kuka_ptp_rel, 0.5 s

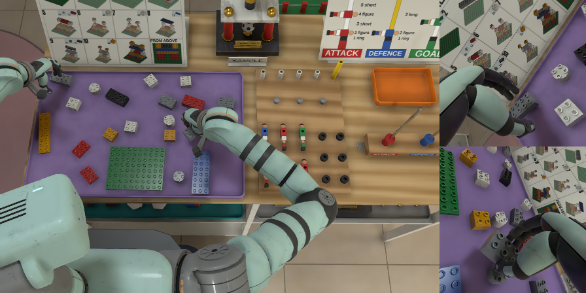R joints 38 54 -42 111 71 -68 32, 470 -164 872, 0 0 -100, 75 66 0, 27, tips 13 20 104, 20 59 105, 5 59 105. L joints 50 51 -41 88 71 -72 45, 595 239 907, -2 -1 -100, -97 25 1, 43, tips 13 -10 105, 20 -65 105, 5 -65 105. Torso joints 272. Base. Camera 19 -237 1949, 35 0 -94, 1 -100 0

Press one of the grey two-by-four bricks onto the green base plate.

R: PTP_REL {A1 0.17, A2 -13.43, A3 -4.44, A4 6.91, A5 -17.14, A6 -24.51, A7 40.64}
R: GRIP(11.5)
L: PTP_REL {A1 4.13, A2 -9.41, A3 -0.87, A4 -23.57, A5 0.16, A6 11.51, A7 -18.82}
L: GRIP(41.6)
L: SET_thumb({thumb_x -1.5, thumb_y 9.7, thumb_z 0.8})
L: SET_index({index_x 0.0, index_y -8.0, index_z 0.6})
L: SET_middle({middle_x 0.0, middle_y -7.7, middle_z 2.1})
